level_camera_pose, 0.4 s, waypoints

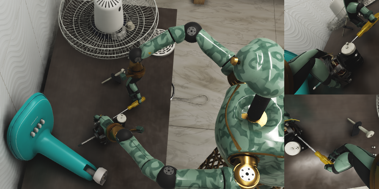R 30 1568 884, 35 62 -70, -42 77 48, 10, tips 12 26 104, 18 49 106, 4 50 105. L -88 1567 762, -12 99 12, 61 17 -78, 71, tips 4 1 103, 18 -84 106, 3 -81 105. Camera 1615, 3 86 50, 100 -3 0
R507892471535562430458577548010t500500500i500500500m500500500 L478892441488599512561517422071t500500500i500500500m500500500

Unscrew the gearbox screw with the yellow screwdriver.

R507891470499597475437518575001t505518494i498487494m500497499 L478893441488599512560517422056t511452490i499531502m500517499
